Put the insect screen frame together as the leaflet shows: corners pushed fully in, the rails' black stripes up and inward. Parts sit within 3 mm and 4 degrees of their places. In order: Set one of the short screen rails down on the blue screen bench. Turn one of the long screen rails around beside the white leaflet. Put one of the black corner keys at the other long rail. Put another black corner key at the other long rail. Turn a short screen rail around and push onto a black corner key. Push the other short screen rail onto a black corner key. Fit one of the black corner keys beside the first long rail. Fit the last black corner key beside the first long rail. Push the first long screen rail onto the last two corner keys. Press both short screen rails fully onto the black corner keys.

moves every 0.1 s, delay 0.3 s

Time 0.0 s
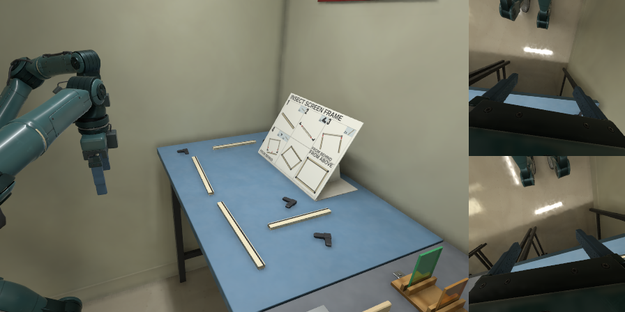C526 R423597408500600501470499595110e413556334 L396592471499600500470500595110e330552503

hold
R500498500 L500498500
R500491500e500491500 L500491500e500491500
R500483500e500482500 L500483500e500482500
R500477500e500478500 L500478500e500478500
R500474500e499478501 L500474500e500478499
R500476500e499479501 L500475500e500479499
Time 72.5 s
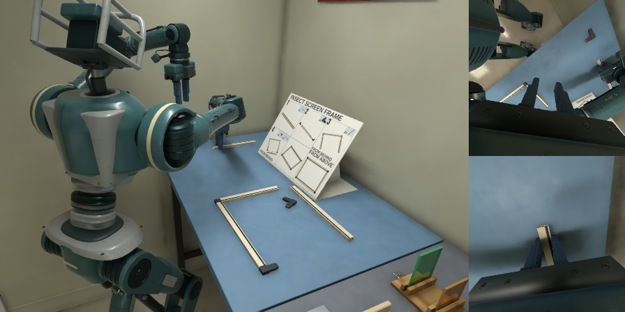C526 R484648572500600500461500592019e500579499 L457575504500600500545500589031e394538540

R499484501
R500494500
hold
R500500500
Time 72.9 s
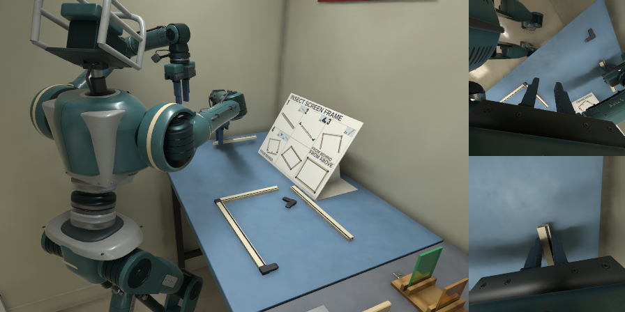C526 R484640572500600500461500592019e501575499 L457575504500600500545500589031e394538540

hold
hold
R508500491500495500500
R516500481500489500500
R522500467500484500500
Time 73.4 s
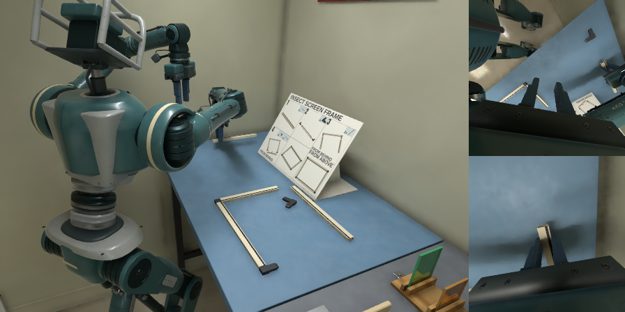C526 R484639572500600500461500592019e501574499 L457575504500600500545500589031e394538540

R521501456499481500500 L501502499
R518500449499482500500 L504509498
R513500447499483501500 L508520497500499500500
R509500446499484501500 L509534497
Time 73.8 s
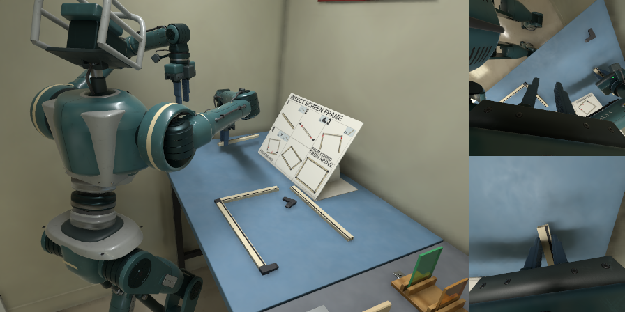C526 R492639561500600501444500583019e512572492 L457575504500600500545500589031e394538540

R506501446499485500500e526493457 L509544497
R503500446499487500500 L507548497
R501500446499488500500 L506550498500499500500e507520506
R499500445499488500500 L505550498e507520505
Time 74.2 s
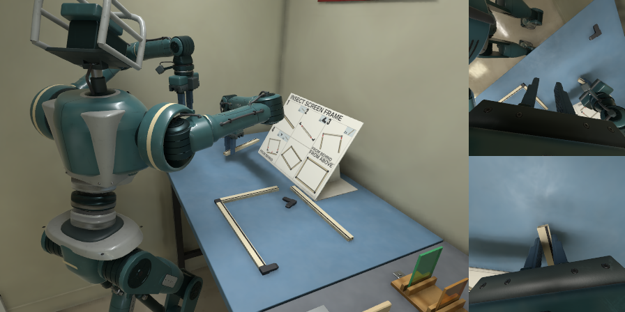C526 R498639538500600501425499566019e529570473 L460586503500600500544500590031e396542541

R498500446499488500500 L505549498e507522505
R497500446499489500500 L504549498e508523504
R496500448499491501500 L504549498500499499500e508524503
R496500460499493501500 L504549498e508525502
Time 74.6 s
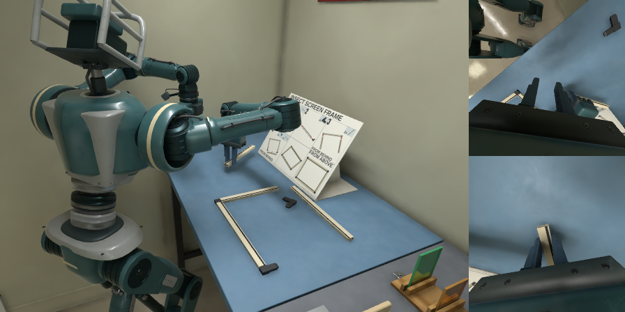C526 R499639514500600501413500550019e538569454 L463609502499600500544500590031e400551543

R497500474499495500500 L504548499e508522500
R499500487 L503537499
L502523499
L501511500
